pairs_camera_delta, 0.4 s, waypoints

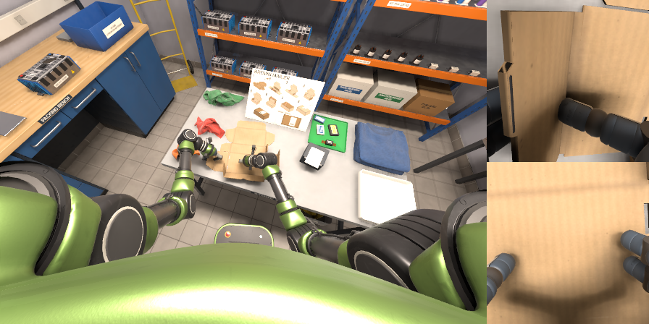R 49 5 951, 8 8 99, 99 9 -8, 90, tips 0 -54 145, 12 52 147, -12 55 145. L -169 -9 976, 17 46 87, 98 3 -21, 0, tips 0 0 125, 12 -14 128, -12 -14 129. Base. Camera 872, 0 -45 -89

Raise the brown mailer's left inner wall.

R: position x=+2 y=+8 z=+10 rotation rx=-0.6 ry=+0.3 rz=-0.4 grip=-2 thumb thumb_x=+0 thumb_y=+1 thumb_z=+1 index index_x=+0 index_y=+0 index_z=+0 middle middle_x=+0 middle_y=-2 middle_z=+1 | L: position x=+1 y=-6 z=-10 rotation rx=+0.5 ry=-5.9 rz=+3.1 thumb thumb_x=+0 thumb_y=-13 thumb_z=-10 index index_x=+0 index_y=+10 index_z=-5 middle middle_x=+0 middle_y=+11 middle_z=-6 | base forward=+0 left=+0 turn_left=+0.0
